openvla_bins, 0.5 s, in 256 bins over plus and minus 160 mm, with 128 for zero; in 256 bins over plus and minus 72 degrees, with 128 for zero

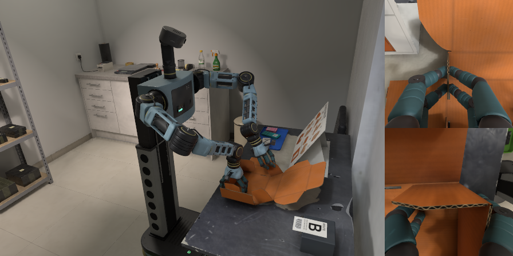R 202 298 1352, 7 91 42, -87 -15 46, 93, tips 18 -55 132, 19 54 132, -19 54 131, -19 -54 131. L 400 194 1420, 53 84 12, -46 40 -80, 0, tips 19 5 130, 19 -7 131, -19 -7 130, -19 5 130. Base. Camera 856, -7 -91 -41

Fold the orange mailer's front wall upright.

128 128 128 128 128 128 158 129 130 127 128 121 129 128 121 129 128 135 129 124 128 129 125 131 123 0 128 128 128 128 128 128 128 128 128 128 128 128 128 128 128
